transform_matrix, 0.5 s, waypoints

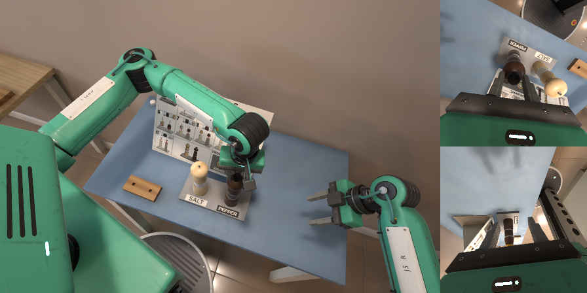R 482 -343 182, -22 45 -86, -90 -44 0, 60. L 431 -115 212, -1 -1 -100, -48 88 0, 38. Base. Camera 158 -213 806, 46 28 -84, 57 -82 4
right matrix: 0.380 -0.898 -0.222 0.482 -0.777 -0.440 0.451 -0.343 -0.502 0.001 -0.865 0.182; gripper: 0.060
left matrix: -0.875 -0.483 -0.015 0.431 -0.483 0.875 -0.009 -0.115 0.017 -0.001 -1.000 0.212; gripper: 0.038
base: 0.000 0.000 0.000

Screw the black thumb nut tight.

right matrix: 0.380 -0.898 -0.221 0.482 -0.777 -0.440 0.450 -0.343 -0.501 0.001 -0.865 0.182
left matrix: 0.018 -1.000 -0.014 0.431 -1.000 -0.018 -0.010 -0.115 0.010 0.015 -1.000 0.212
